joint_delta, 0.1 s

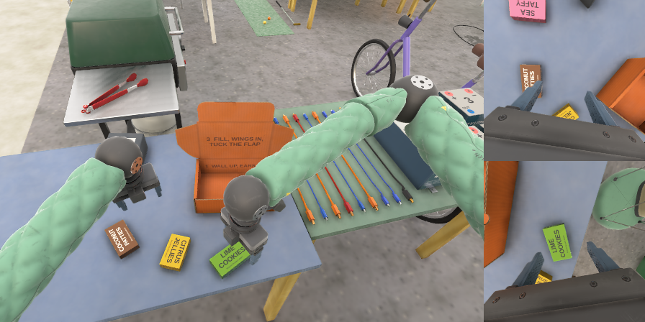R joints 98 27 -96 121 -86 85 -1, 580 46 107, 0 0 -100, -100 -8 0, 84. L joints 90 46 -86 102 84 -85 50, 829 202 125, 17 -6 -98, -11 -99 4, 83. Torso joints 531. Base. Camera 351 241 759, 53 -41 -75, -57 -82 5

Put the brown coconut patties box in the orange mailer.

R499500500500499498501500 L499524502477538446526500 B500500500
